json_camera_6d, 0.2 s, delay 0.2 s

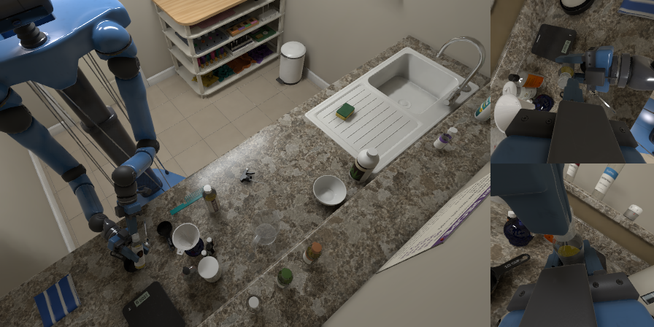R -405 353 1059, 84 50 -21, -40 30 -86, 41. L -427 255 1040, 1 95 32, -74 -21 64, 0. Base. Camera 1215, -4 -52 -86
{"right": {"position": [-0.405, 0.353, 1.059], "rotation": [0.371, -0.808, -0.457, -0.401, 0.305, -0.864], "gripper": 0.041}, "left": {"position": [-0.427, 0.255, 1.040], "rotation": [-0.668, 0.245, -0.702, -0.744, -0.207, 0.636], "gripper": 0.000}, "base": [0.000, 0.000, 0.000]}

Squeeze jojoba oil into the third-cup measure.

{"right": {"position": [-0.405, 0.351, 1.059], "rotation": [0.369, -0.809, -0.458, -0.401, 0.305, -0.864], "gripper": 0.035}, "left": {"position": [-0.424, 0.221, 1.033], "rotation": [-0.652, 0.251, -0.715, -0.758, -0.201, 0.621], "gripper": 0.001}, "base": [0.000, 0.000, 0.000]}
